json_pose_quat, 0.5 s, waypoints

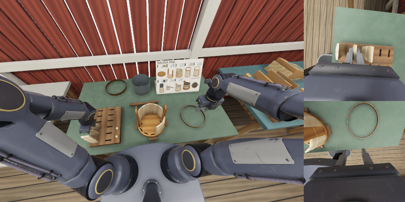R 298 -336 259, 0 0 -100, 0 -100 0, 45. L 314 361 154, 0 42 -91, 100 0 0, 9. Base. Camera 44 -10 771, 57 -7 -82, -13 -99 0
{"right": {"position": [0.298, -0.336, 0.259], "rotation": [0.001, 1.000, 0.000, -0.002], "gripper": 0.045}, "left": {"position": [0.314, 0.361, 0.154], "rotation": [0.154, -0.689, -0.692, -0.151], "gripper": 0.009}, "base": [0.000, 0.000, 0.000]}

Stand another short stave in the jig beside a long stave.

{"right": {"position": [0.297, -0.336, 0.260]}, "left": {"position": [0.305, 0.273, 0.190], "rotation": [0.124, -0.797, -0.564, -0.175], "gripper": 0.000}}
